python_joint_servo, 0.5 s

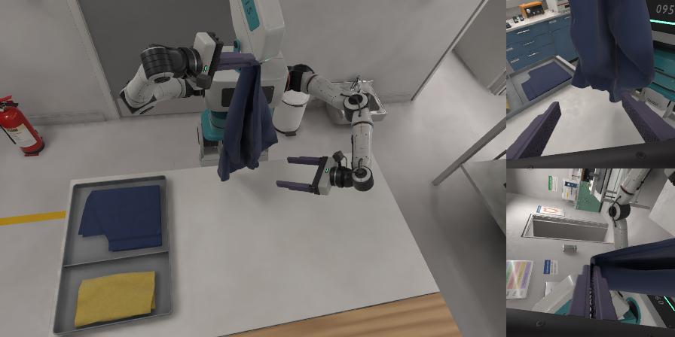R joints 122 29 -59 56 -18 96 -125, 341 -64 674, -39 88 -28, 8 -27 -96, 3. L joints 110 25 -118 52 -4 100 -99, 480 78 310, -50 -73 -47, -82 57 0, 100. Torso joints 346. Base. Camera 1019 -243 1194, -53 20 -83, 19 98 11
right.servo_j([2.121, 0.510, -1.028, 0.972, -0.312, 1.683, -2.173])
right.gripper.move(0.003)
left.servo_j([1.919, 0.443, -2.057, 0.908, -0.062, 1.747, -1.727])
left.gripper.move(0.100)
torso.move(0.346)
base.move(0.000, 0.000, 0.000)

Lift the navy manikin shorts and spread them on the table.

right.servo_j([2.119, 0.511, -1.027, 0.974, -0.310, 1.679, -2.174])
right.gripper.move(0.000)
left.servo_j([1.884, 0.229, -2.010, 0.750, -0.113, 1.855, -1.775])
